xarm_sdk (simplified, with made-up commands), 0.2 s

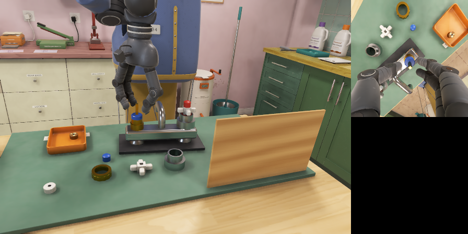R 703 -190 146, -3 -2 -100, -75 -66 3, 36, tips 0 -30 176, 15 29 179, -15 28 178. Base. Camera 1365 -271 410, -88 26 -41, 25 97 6
arm.set_servo_cartesian([702.8, -190.1, 146.4, 178.0, 0.0, -48.3])
arm.set_gripper_position(202)
arm.move_thumb(0.0, -30.2, 176.1)
arm.move_index(15.2, 28.6, 178.6)
arm.move_middle(-15.2, 28.2, 177.8)
base.move(0.0, 0.0, 0.0)

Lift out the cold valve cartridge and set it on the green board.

arm.set_servo_cartesian([703.6, -189.7, 134.3, 178.0, 0.0, -48.3])
arm.set_gripper_position(204)
arm.move_thumb(0.0, -30.5, 176.1)
arm.move_index(15.2, 28.4, 178.6)
arm.move_middle(-15.2, 28.6, 177.9)
